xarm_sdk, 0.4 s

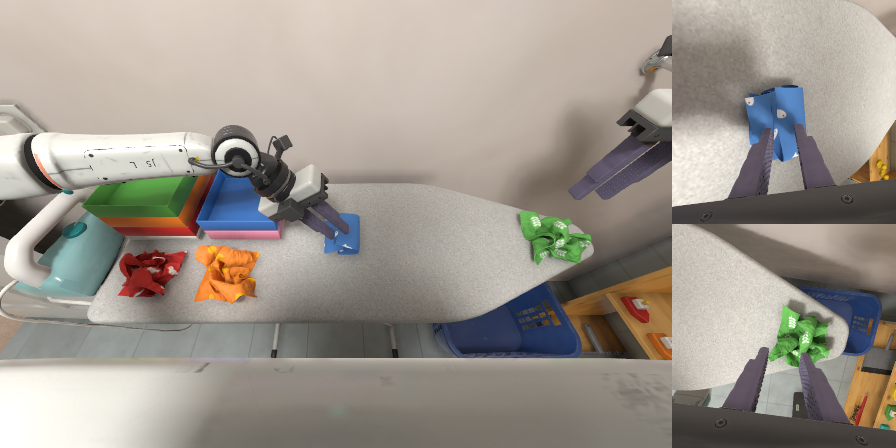R 427 -469 1044, 0 0 -100, 1 -100 0, 40. L 421 -1 922, 0 -57 -82, 0 -82 57, 28. Base. Head 0 55. Camera 142 0 1343, 57 0 -82, 0 -100 0
right.set_servo_cartesian([426.9, -469.5, 1043.7, -180.0, 0.0, 0.5])
right.set_gripper_position(269)
left.set_servo_cartesian([420.7, -1.5, 922.3, 145.2, -0.2, 0.2])
left.set_gripper_position(187)
base.move(0.0, 0.0, 0.0)
head.move(0.0, 54.9)

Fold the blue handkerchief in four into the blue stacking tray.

right.set_servo_cartesian([427.0, -469.7, 1043.8, -180.0, 0.0, 0.5])
left.set_servo_cartesian([403.3, -1.4, 924.4, 145.1, -0.1, 0.1])
left.set_gripper_position(203)
base.move(0.2, 0.0, 0.0)
